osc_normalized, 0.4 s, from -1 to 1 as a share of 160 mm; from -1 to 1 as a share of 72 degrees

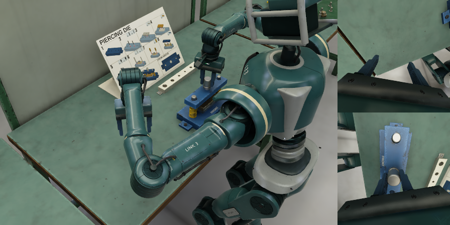R 338 -63 978, 0 0 -100, 96 29 0, 31. L 330 361 1036, 0 1 -100, -64 -76 -1, 80. Base. Camera -256 884 1834, 47 -56 -68, -76 -65 0

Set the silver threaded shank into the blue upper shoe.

[0.000, 0.002, -0.008, 0.000, 0.000, -0.004, 0.13, 0.000, 0.000, 0.000, 0.000, 0.000, 0.000, -0.45, 0.000, 0.000, 0.000]
